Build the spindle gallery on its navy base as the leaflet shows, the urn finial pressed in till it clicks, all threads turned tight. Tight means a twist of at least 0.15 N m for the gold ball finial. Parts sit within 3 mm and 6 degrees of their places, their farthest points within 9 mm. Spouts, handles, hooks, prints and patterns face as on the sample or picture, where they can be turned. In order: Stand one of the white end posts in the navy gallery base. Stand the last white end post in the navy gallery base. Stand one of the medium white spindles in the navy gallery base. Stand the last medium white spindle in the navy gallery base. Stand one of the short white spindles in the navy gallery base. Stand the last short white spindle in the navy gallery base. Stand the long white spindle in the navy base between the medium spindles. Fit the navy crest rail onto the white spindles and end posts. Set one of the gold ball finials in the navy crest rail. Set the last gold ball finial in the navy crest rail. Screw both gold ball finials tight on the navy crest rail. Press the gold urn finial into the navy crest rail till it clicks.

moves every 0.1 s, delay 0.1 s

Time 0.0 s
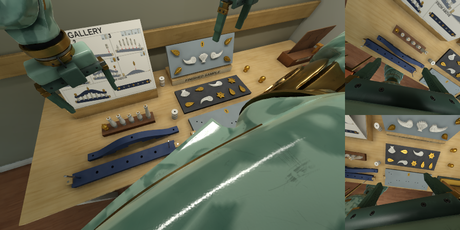C560 R544555360500600500576500565110e592483307 L445569305500600500577500564110e400512248 E460560

hold
R501500499
R502503499499501501500
R504507498498503501500e509511503
R507512497497505502500e515519505
R509518495495507503500e519526507
R507523494494508503500e520534510 L501499499
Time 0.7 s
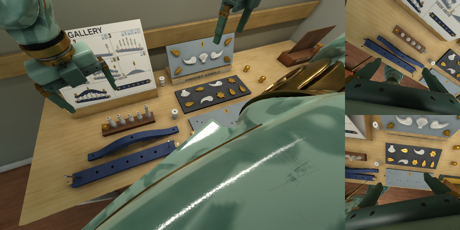C560 R546558360498600497579503561110e596488308 L445569305500600500577500564110e400512248 E460560

R504528493493507502500e519541513
R498533492492506502500e516546516
R491536490492506502500e511553520
R483537489492504501500e505558523
R474536489493501500500e495558526
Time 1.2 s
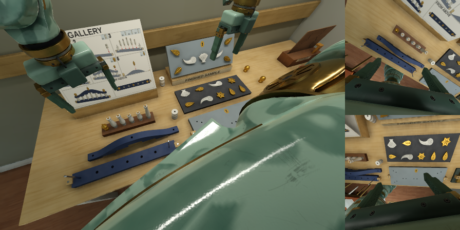C560 R547574355491598484586515549110e605511316 L445568305500600500577500564110e400512248 E460560

R465534490495499499500e485556529
R457529490498498498500e476554530
R452523490500496498500e468548529
R449516490503494498500e461539528
R448510491506493497500e457532526
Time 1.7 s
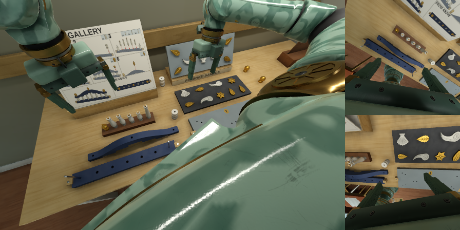C560 R527592350494597477585517549110e595541331 L445569305500600500577500564110e400512248 E460560

R449505491508494498500e454523523
R452500491509494499500
R458496492510494499500
R464494493509495500500
R471494494508496501500
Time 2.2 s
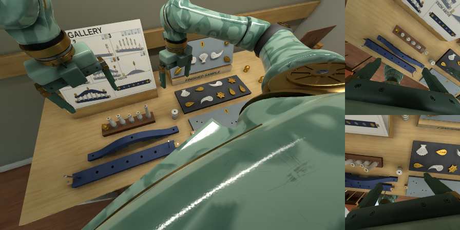C560 R500594346500600491579505561110e571552344 L445569305500600500577500564110e400512248 E460560

R480495496506497501500
R488496497504499501500
hold
R499500499500500500500
hold
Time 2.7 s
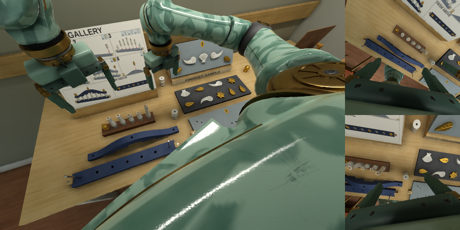C560 R490592344500600500577500564110e561553346 L445569305500600500577500564110e400512248 E460560

hold
hold
B498497500
B493491500
R502499500 B487484500
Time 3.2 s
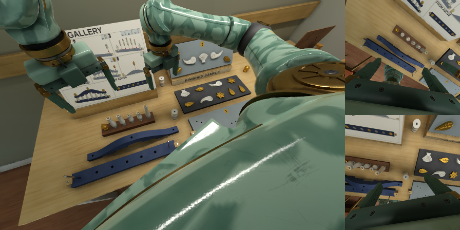C560 R490592344500600500577500564110e561553346 L446569305500600500577500564110e400512248 E460560

B482477500
B479472500
B476469500
B475468500
B475468500
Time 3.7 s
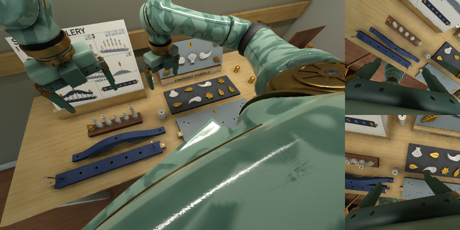C560 R490592344500600500577500564110e559553346 L445569305500600500577500564110e398512247 E460560

B476469500
B479472500
B483478500
B488485500
B493492500
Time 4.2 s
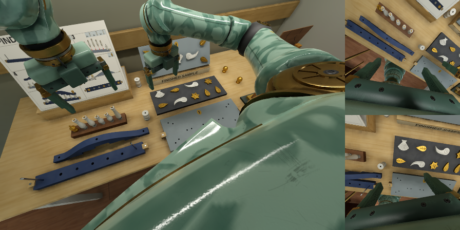C560 R490592344500600500577500564110e559553346 L445568305500600500577500564110e398512247 E460560

hold
hold
hold
hold
hold
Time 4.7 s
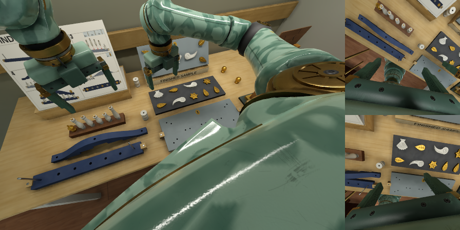C560 R490592344500600500577500564110e561553346 L445569305500600500577500564110e400512248 E460560

E508499
E530494
E562488
E595482
E620478
